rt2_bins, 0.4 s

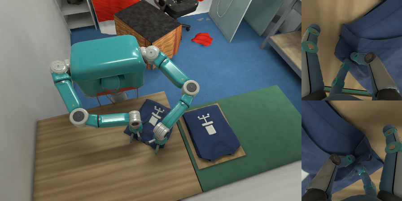R 392 88 39, 1 -1 -100, -65 -76 1, 0, tips 0 -1 120, 75 0 122, 0 13 120, -76 0 121. L 495 221 37, 0 0 -100, -53 -85 0, 0, tips 0 6 122, 75 0 122, 0 -6 125, -76 0 122. Base. Camera 796 88 1132, -49 12 -86, 23 97 0

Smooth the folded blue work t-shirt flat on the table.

0 129 126 140 127 126 128 255 128 128 128 128 128 128 128 128 128 128 128 128 127 128 139 128 128 127 255 128 128 128 128 128 128 128 128 128 128 128 128 128 128 128
